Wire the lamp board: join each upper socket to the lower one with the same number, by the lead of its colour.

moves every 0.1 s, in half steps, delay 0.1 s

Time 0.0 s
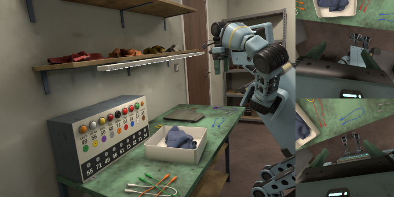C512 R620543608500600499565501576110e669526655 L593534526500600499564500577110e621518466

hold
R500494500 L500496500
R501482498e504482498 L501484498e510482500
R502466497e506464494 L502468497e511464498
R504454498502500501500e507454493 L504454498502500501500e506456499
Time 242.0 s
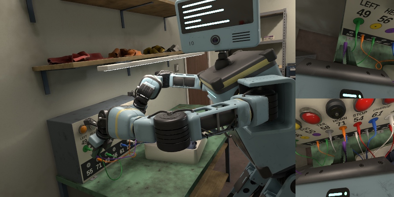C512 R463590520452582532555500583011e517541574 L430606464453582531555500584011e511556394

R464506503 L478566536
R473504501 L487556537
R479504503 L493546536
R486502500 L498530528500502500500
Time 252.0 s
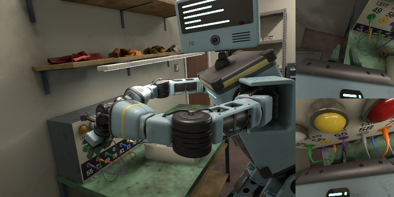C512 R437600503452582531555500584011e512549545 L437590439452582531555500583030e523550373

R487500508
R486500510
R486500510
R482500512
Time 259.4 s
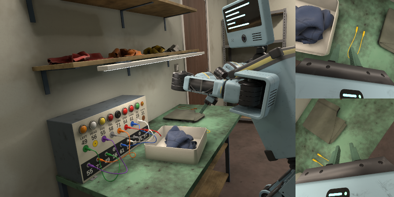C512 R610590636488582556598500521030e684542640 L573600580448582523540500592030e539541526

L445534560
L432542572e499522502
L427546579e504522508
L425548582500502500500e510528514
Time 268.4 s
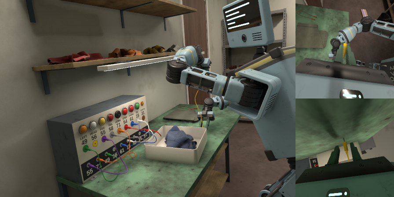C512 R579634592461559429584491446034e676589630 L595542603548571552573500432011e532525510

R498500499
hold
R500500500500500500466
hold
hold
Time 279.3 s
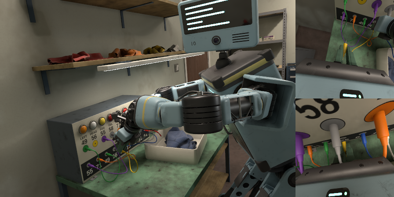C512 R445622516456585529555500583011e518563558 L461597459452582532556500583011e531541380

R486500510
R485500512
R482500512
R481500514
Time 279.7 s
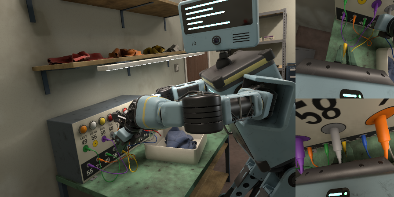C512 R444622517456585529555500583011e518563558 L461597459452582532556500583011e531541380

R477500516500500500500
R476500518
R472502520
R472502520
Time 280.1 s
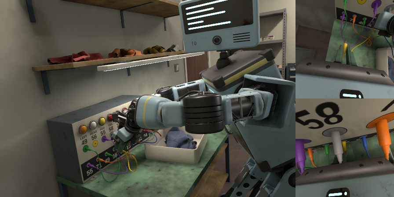C512 R443622517457586529555500584011e518563557 L461597459452581532556500583011e531541380

R497502501500500500500
R499502502
hold
hold
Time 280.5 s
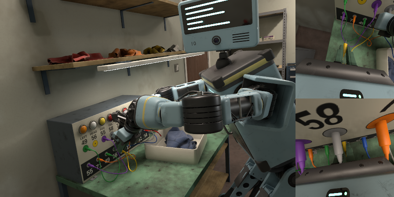C512 R443621517456585529555500584011e518563558 L460597460452582532556500583011e531541380

hold
hold
R501502503
R503502499
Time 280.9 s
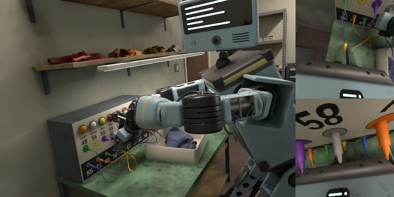C512 R443621517455585529555500584011e518563558 L461597460452582532556500583011e531541380

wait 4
R502502501
R501502503
R498502503
R494502506
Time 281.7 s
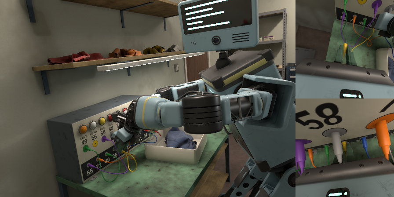C512 R443621518455585529555500584011e518563558 L461597459452582532556500583011e531541380

R493502507
R490502508
R489502509
R485502512
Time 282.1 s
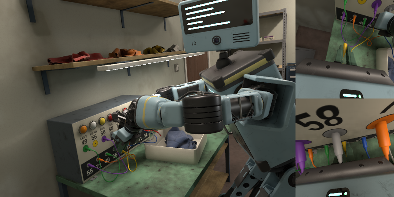C512 R443621517456585529555500584011e518563558 L461597459452582532556500583011e531541380

hold
R489502509
hold
hold
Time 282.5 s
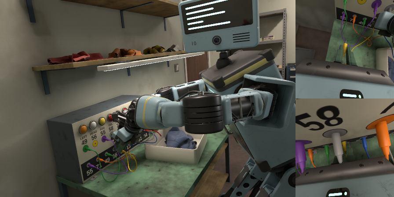C512 R443621517456585529555500584011e518564558 L461597459452582532556500583011e531541380

hold
R494502506
R498502503498502499516
R501502503
hold
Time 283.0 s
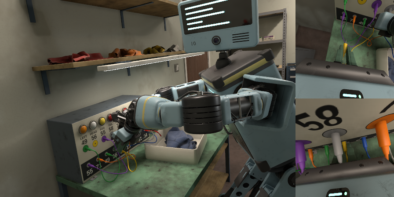C512 R443621518456585529555500583023e518564558 L461597460452582532556500583011e531541380

hold
R498502503500500500500
hold
hold
R508490496 L500488500
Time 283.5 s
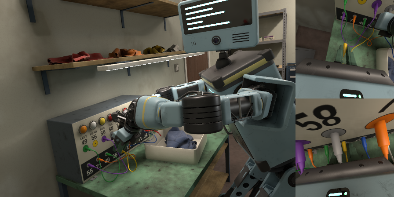C512 R443622518456585529555500583026e518564558 L461597460452582532556500583011e531541380

R518474488 L499474502
R533450479 L494460508
R549434470e497460512 L486458517
R562426469 L470472538
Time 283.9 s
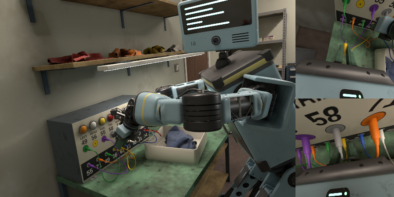C512 R449614514457585529555500583027e517559561 L460591461452582532556500583011e530538381

R571424473500498500500 L453496555
R590426488500494500500 L436518573e446504579
R608428501502488501500 L428526582e444510593
R614440514503474502500e507464568 L432532572e454520590
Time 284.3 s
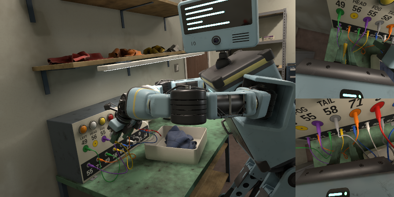C512 R466598510455585527553501585027e517551568 L449591473452582532556500583011e520538398

R611452522502460504503e513470577 L442532557e465524577
R597472527502450504500e519482586 L453528541
R579490529502446504500e523494583 L462524527
R556500524502456504500e521502569 L474518516
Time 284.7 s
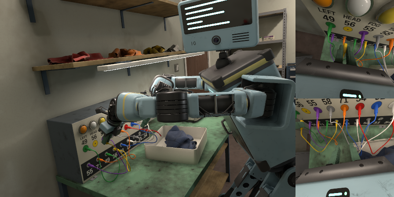C512 R488590514446583513524500597030e521546586 L437597485452582532556500583011e514543411

R536500515501470503500e516500547 L484510509
R518500505502484501500 L489504505
L492500502
L496500502
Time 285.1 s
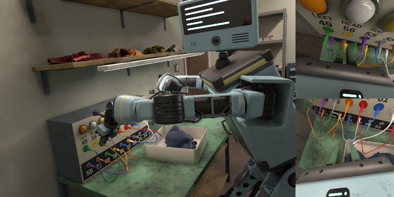C512 R495590517442582503505500600030e523546592 L434599487452582532556500583011e513545414

hold
hold
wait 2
L499502502
L495502504
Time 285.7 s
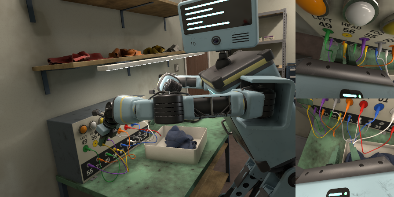C512 R495590517443582503505500600030e523546592 L433599487452582532556500583011e513545415

L493502507
L491502506
L492502504
L492500504
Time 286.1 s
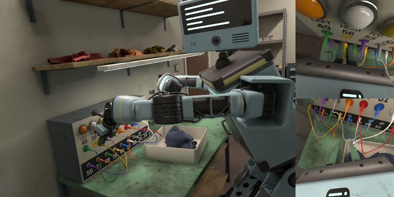C512 R495590517443582503505500600030e523546592 L432599488452582532556500583011e512546416

L491500506
L491500506
L491500506
L491500506
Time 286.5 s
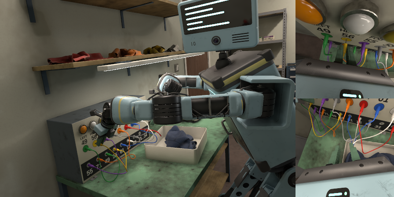C512 R495590517443582503505500600030e523546591 L430600489452582532555500583011e512546419

L490500508
L490500508
L489500509
L489500509
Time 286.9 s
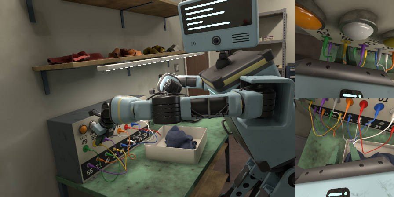C512 R495590517443582503505499600030e523546591 L428599490452582532555500583011e511547422

L486502510
L485502512502500501500
L485502512
L484502513
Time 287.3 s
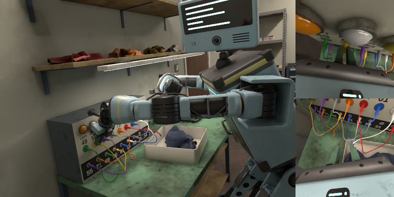C512 R495590517443582503505499600030e523546591 L427599491453583531555500583011e511548424

L480502515
L476502518
L476500518
L496504502500500500500
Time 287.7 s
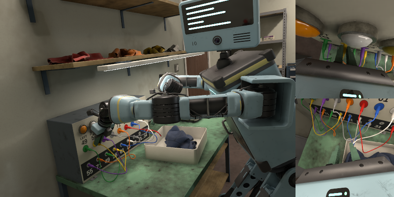C512 R495590516443582504505499600030e523546591 L426600491454583530555500583012e511548427

hold
hold
hold
hold
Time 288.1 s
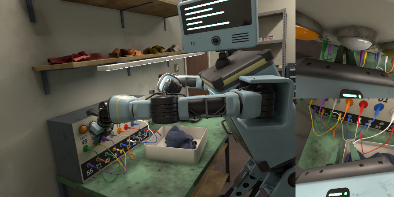C512 R495590517443582503505500600030e523546592 L426600491454584530555500583011e510548426

hold
L499504502
L500504500500500500516
hold
hold
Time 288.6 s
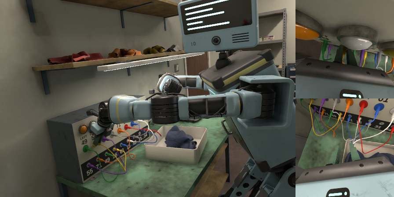C512 R495590517443582503505500600030e523546592 L426600491454584530555500583020e511548426

hold
L503498499
hold
hold
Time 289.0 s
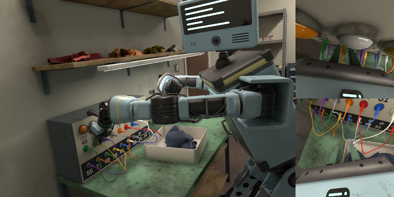C512 R495590517443582503505500600030e523546592 L427600491454583530555500583027e511548425

hold
R502504508500492500500 L502496497
R507506519500480500500 L506492494
R513512538500460500500 L516484491
R520518552500444500500 L523476487
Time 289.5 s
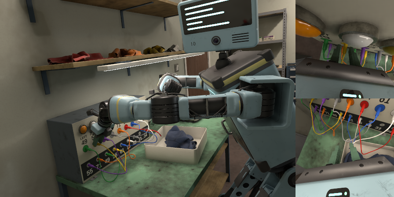C512 R495591519443582497495500600030e528548601 L428599491454583530555500583027e511547423

R529522568500432500500e596518633 L533470484
R536524572500426500500e619506634 L541466486
R536522568500430500500e621502611 L543474493
R533520561502438501500e608506580 L539482502
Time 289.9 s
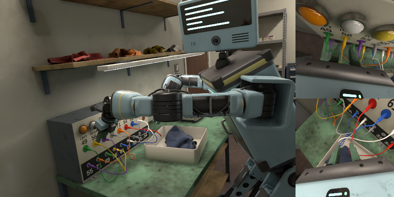C512 R502596534451582470447500585030e550550627 L435592488454583530555500583027e513541414

R533520558503442499500 L537490506
R532520560501444498500 L535492512500500500500
R535518560500446500500 L538498519
R535518562500446500500 L539498521
